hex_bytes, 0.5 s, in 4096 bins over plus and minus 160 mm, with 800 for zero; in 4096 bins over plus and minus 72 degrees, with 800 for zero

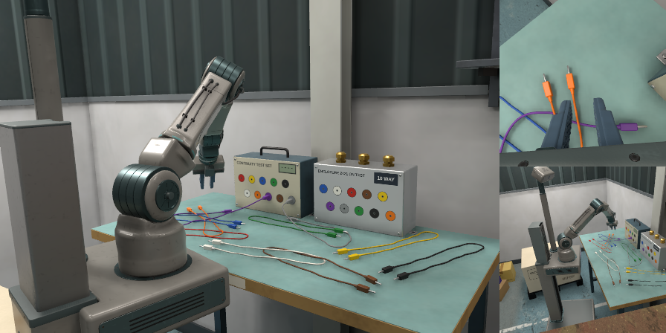R -171 343 1547, -13 87 48, 97 1 24, 24. Base. Camera 450, -1 18 98, 100 4 0

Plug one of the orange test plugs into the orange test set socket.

82174B9708297FC7B1C8C800800800
